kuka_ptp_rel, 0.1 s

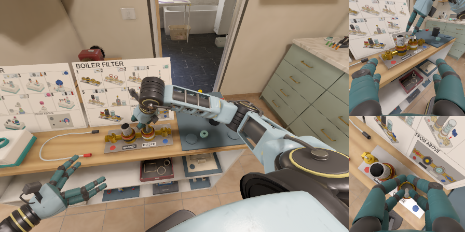R joints 54 34 -56 116 -132 95 -46, 496 -81 113, 41 14 -90, 34 -94 1, 0, tips 19 -8 130, 19 7 130, -19 11 132, -19 -11 131. L joints -28 17 15 135 83 -66 30, 380 146 99, 50 -81 -31, -85 -52 0, 112, tips 19 66 131, 19 -66 131, -19 -66 131, -19 66 131. Torso joints 698. Base. Head -27 49. Camera 122 -35 546, 59 -30 -75, -45 -89 0

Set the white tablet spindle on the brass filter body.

R: PTP_REL {A1 0.14, A2 -0.04, A3 0.08, A4 0.12, A5 0.13, A6 0.23, A7 0.09}
R: GRIP(45.8)
R: SET_thumb({thumb_x 0.0, thumb_y -8.7, thumb_z 0.2})
R: SET_index({index_x 0.0, index_y 9.1, index_z 0.0})
R: SET_middle({middle_x 0.0, middle_y 9.1, middle_z 0.0})
R: SET_ring({ring_x 0.0, ring_y -9.1, ring_z 0.0})
